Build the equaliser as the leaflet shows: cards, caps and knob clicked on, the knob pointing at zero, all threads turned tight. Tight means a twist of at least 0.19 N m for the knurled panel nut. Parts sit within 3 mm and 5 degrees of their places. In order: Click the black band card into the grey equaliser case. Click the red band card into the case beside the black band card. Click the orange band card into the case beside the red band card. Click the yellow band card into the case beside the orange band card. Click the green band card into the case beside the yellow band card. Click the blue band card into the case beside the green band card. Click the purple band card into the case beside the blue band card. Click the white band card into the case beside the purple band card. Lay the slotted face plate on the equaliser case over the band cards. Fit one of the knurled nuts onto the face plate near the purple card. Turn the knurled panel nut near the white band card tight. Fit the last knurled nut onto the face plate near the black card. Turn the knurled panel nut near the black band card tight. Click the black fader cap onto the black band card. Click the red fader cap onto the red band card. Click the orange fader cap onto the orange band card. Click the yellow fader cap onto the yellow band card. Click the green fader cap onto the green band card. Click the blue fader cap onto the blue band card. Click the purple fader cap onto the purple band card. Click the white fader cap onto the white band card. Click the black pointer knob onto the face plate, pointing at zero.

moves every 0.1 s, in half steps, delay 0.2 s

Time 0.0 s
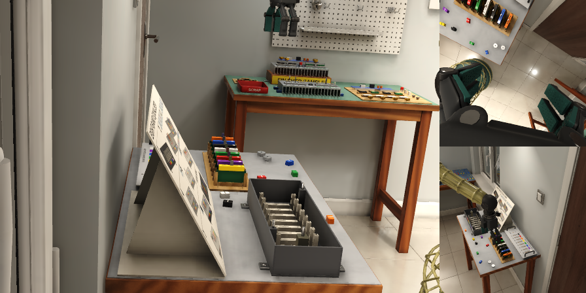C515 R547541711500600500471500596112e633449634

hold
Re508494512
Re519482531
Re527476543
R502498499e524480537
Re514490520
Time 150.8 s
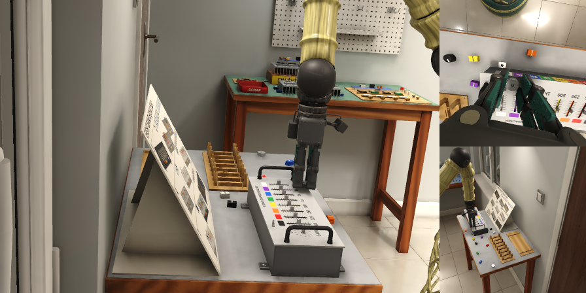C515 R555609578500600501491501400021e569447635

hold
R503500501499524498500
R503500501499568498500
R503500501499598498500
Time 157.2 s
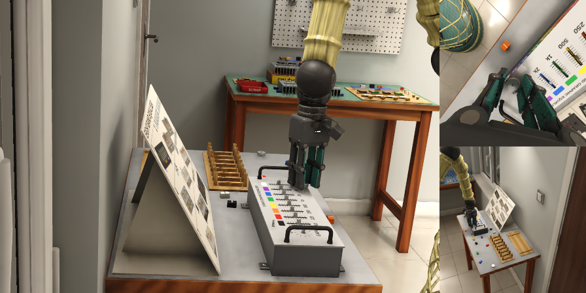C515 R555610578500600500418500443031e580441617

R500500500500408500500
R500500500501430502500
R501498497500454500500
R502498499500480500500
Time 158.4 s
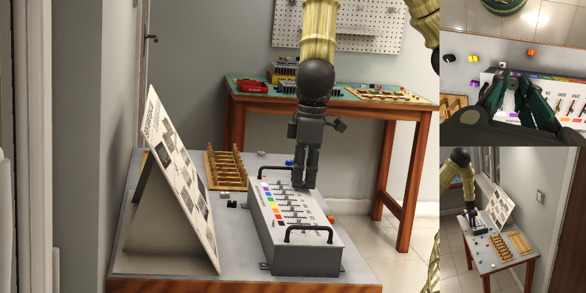C515 R554610578500600500491500400020e569447635

R504500500501598497500
R503500501501606497500
R503500501502608499500
R503500501502608499500
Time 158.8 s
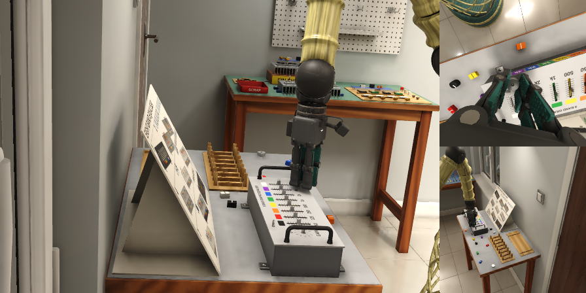C515 R554610578500600499441500419020e574443627

R503500501502608499500
R503500501502608499500
R503500501501608497500
R502500504501608497500
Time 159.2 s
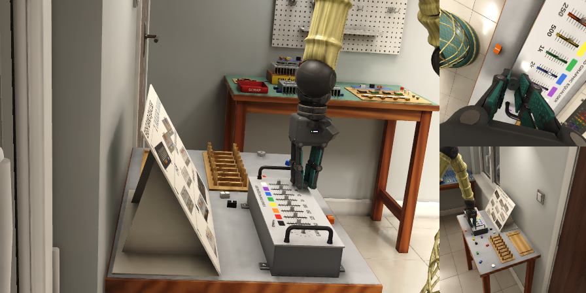C515 R555610578499600499401499487020e582440614

R502500504501608497500
R502500504502608499500
R502500504502610499500
R502500504502610499500
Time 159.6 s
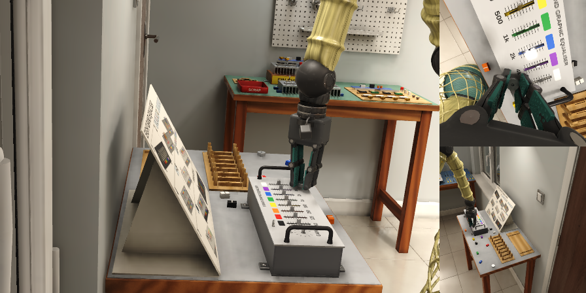C515 R555610578500600499422500563020e588439604

R502500504502608499500
R502500504501608497500
R503500505501608497500
R503500505502610499500
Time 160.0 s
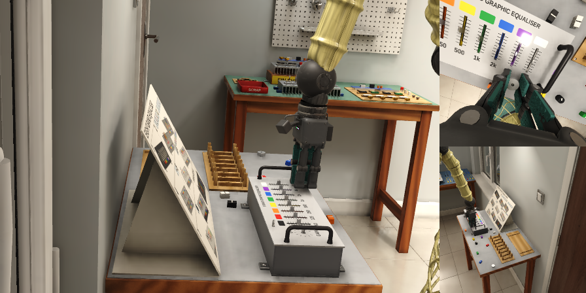C515 R555610578499600499492501600020e595439594

R503500505504608498500
R503500505504608498500
R502500508502608499500
R502500508503608501500
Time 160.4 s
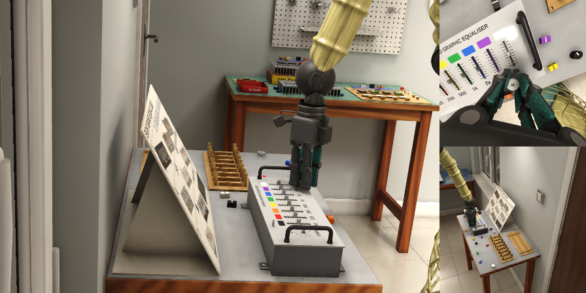C515 R555610577500600499567501574020e602441583

R502500508504608500500
R502500508504608498500
R502500508504610498500
R502500510504608500500
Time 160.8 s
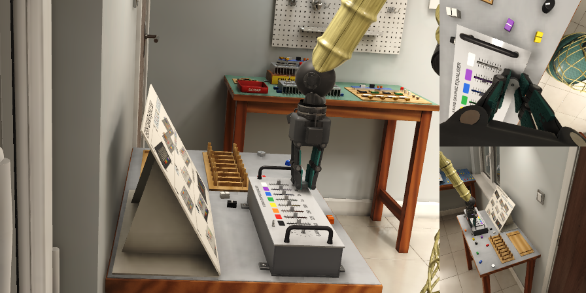C515 R555609577500600499600500502020e612446568

R502500510504596500500
R502500510504574500500
R502500510504548500500e527530463
R502500510504522500500e518520476
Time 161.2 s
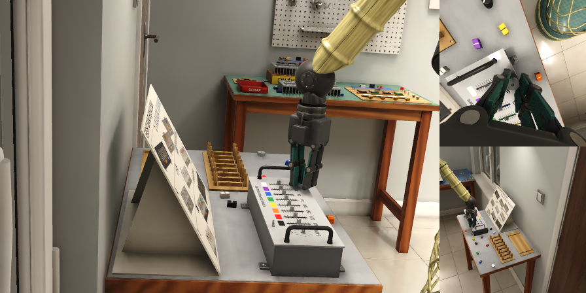C515 R555609577500600499575499434020e622455554

Re509512487
R502500510503502501500
hold
hold
R502500510504500498511
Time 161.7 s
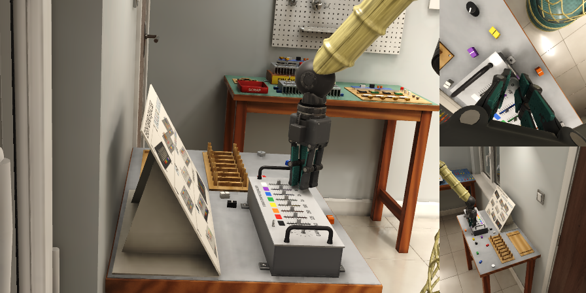C515 R555609577500600499564499423020e624458550

hold
hold
R500500500501500502500
R500500500501476502500
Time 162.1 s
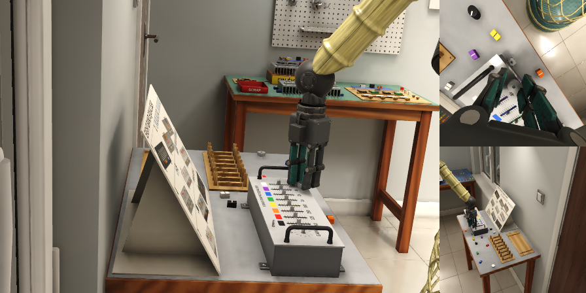C515 R555610578501600500564499423031e624459550

R500500500500432500500
R499498498500402500500e467464547
R499498498500396500500
R501498497500394500500
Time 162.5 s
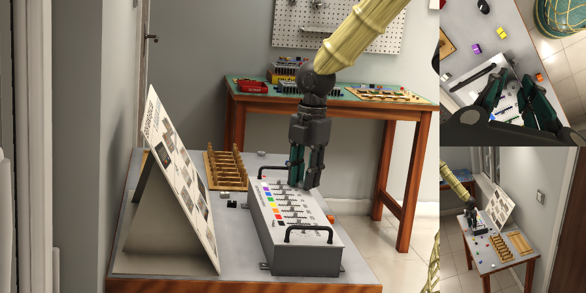C515 R555610578500600500581500441031e622456553

R500500500500394500500
R501500502500392500500
R500498500499392498500
R501498497499394498500
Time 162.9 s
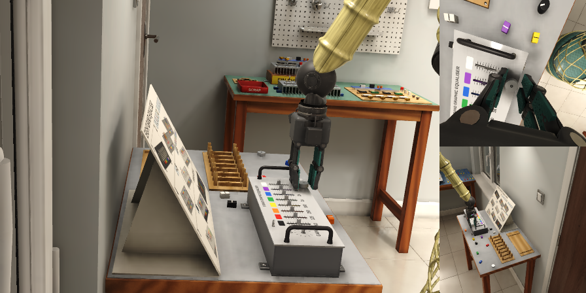C515 R555610578500600500598500518031e612447567

R501500497500394500500
R502500499500394500500
R502498499500394500500
R499498498500394500500
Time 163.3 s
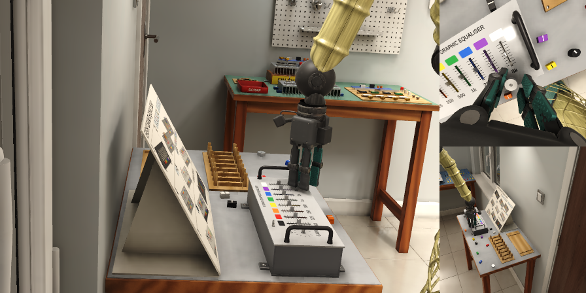C515 R555610578500600500554500584031e602441582

R502500499500394500500
R500500500500394500500
R500498500498394501500
R502498499498394501500
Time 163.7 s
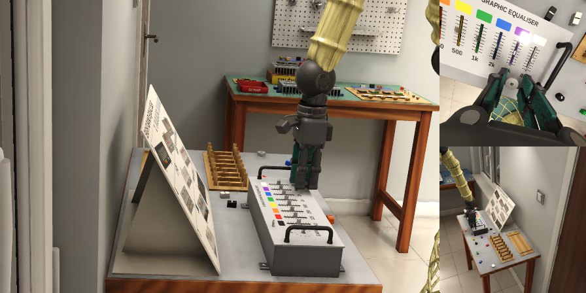C515 R555610578500600500475500597031e594439593

R502500499500394500500
R501500497501394502500
R501500497501394502500
R502498499500394500500
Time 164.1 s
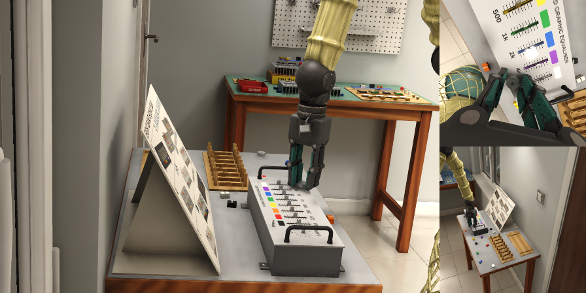C515 R555610578500600500412500548031e587439604

R500498500500394500500e472506549
R500500500498406501500
R502500499500428500500
R502498499500456500500
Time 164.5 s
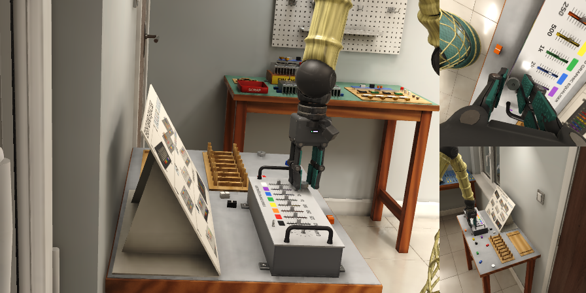C515 R555610578500600500405500468031e581440614

R500498500500482500500
hold
hold
R502500499501502502469
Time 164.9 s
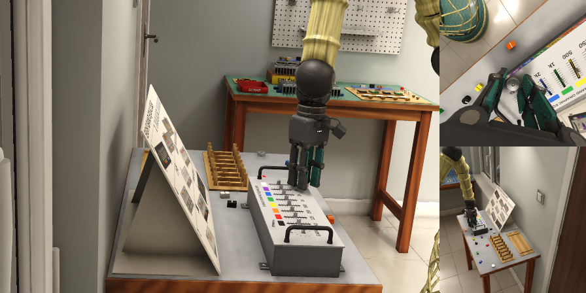C515 R555610578500600500423500436031e578442620

hold
R502500499500500500500
hold
R503500501499524498500
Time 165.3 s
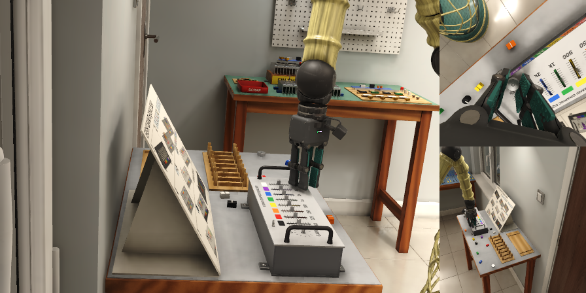C515 R555610578500600501423500436020e578441619

R503500501499568498500
R503500501500598500500
R503500501502606499500
R503500501502608499500
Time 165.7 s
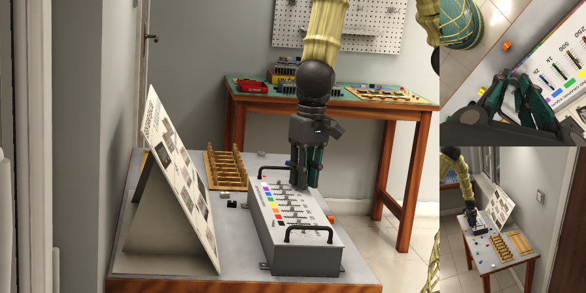C515 R555610578500600499410500456020e580441616

R502500504502608499500
R502500504502608499500
R502500504502608499500
R502500504501610497500
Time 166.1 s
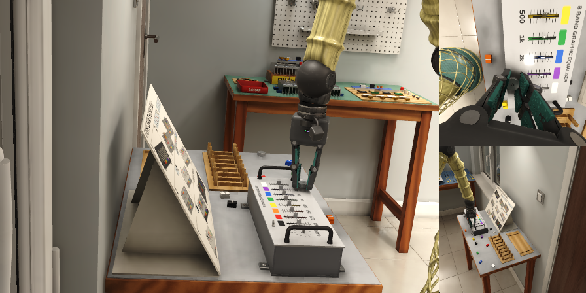C515 R555610578500600499406500534020e587439605

R502500504501608497500
R502500504502608499500
R503500505502608499500
R503500505502610499500
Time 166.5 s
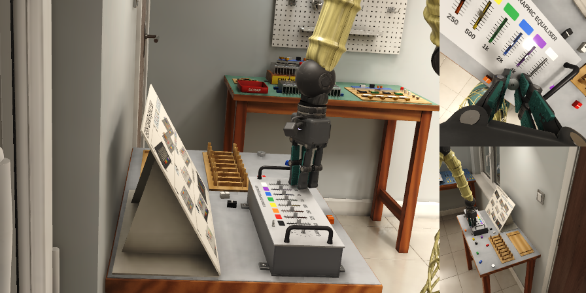C515 R555610578500600499461501592020e593439596

R503500505502608499500
R503500505504608498500
R503500505504608498500
R502500508502608499500
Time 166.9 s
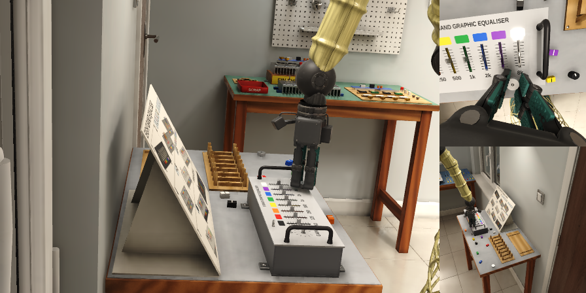C515 R555610578500600499540501592020e600440586

R502500508502608499500
R502500508504598498500
R502500508504578500500
R502500508503550501500e536526450
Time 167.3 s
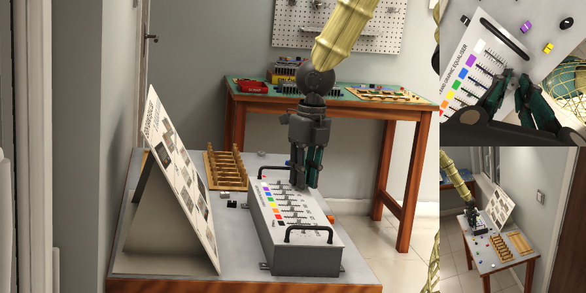C515 R555610577500600498594500535020e609445572

R502500508503524501500e519516471
hold
hold
hold
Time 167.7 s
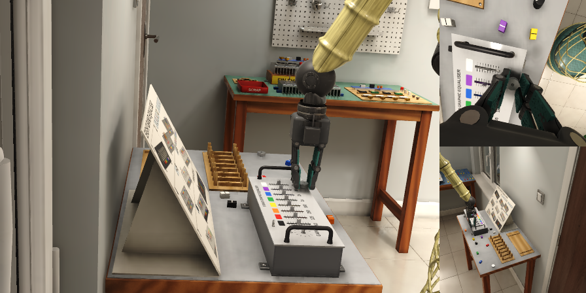C515 R555609577500600499600500499021e615449563

R502500508502504499511
hold
hold
hold
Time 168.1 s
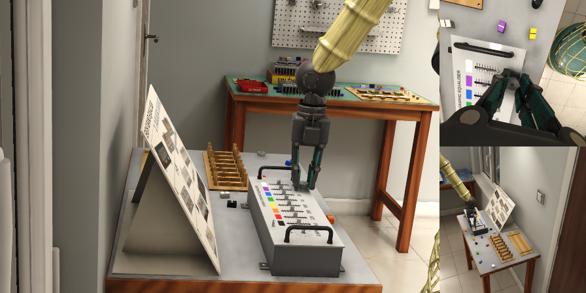C515 R555609577500600499600500497025e615449563

hold
R501500497
hold
hold
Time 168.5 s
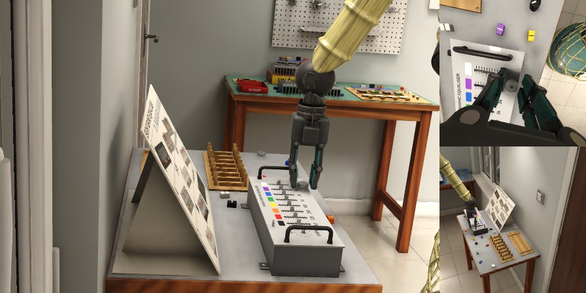C515 R555610578500600500600500496033e615449562

hold
R500474504
R500448513500500500505
R498440538
R491448566500498500500
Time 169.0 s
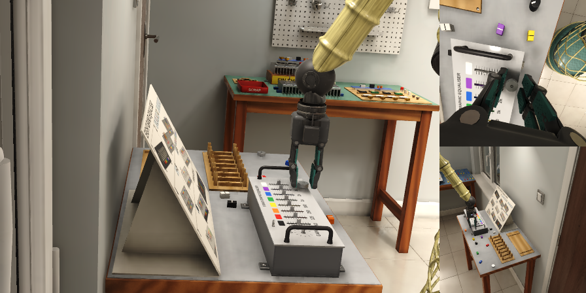C515 R555608578500600500600500496033e617449562

R486478597500496500500
R485508618
R486520626502496499500
R486522626e411492593
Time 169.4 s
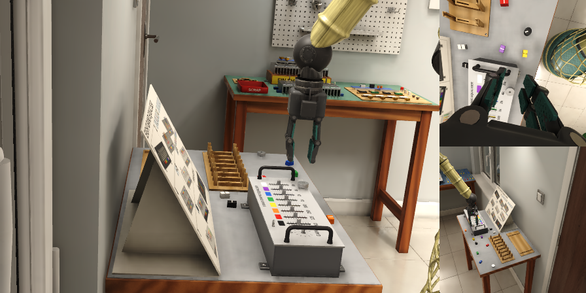C515 R553597592500600500600500498038e617441572

R486522626500496500500e413496601
R484524627500496500500e416500608
R484524625503496501500
R484524625503496501500
